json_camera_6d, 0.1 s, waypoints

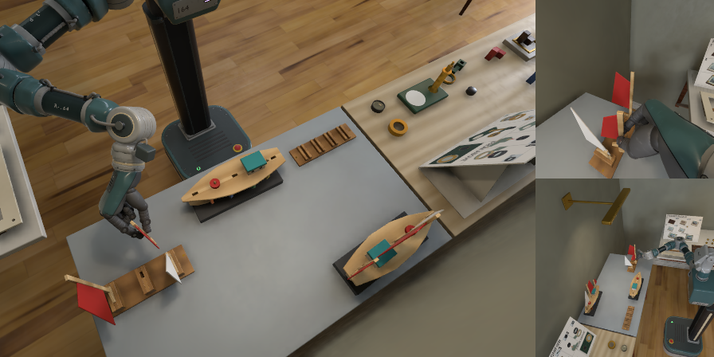R -266 110 662, 33 77 54, -74 57 -35, 0, tips 15 39 124, 16 55 126, 6 45 63, -10 42 57, -22 42 51. Base. Camera 825, 6 -44 -89
{"arm": {"position": [-0.266, 0.110, 0.662], "rotation": [0.580, 0.282, -0.764, -0.743, 0.568, -0.354], "gripper": 0.000, "thumb": [0.015, 0.039, 0.124], "index": [0.016, 0.055, 0.126], "middle": [0.006, 0.045, 0.063], "ring": [-0.010, 0.042, 0.057], "little": [-0.022, 0.042, 0.051]}, "base": [0.000, 0.000, 0.000]}

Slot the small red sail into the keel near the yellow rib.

{"arm": {"position": [-0.207, 0.054, 0.652], "rotation": [0.698, 0.164, -0.697, -0.577, 0.705, -0.412], "gripper": 0.000, "thumb": [0.016, 0.050, 0.121], "index": [0.018, 0.044, 0.122], "middle": [0.006, 0.045, 0.063], "ring": [-0.010, 0.044, 0.056], "little": [-0.021, 0.040, 0.053]}, "base": [0.000, 0.000, 0.001]}
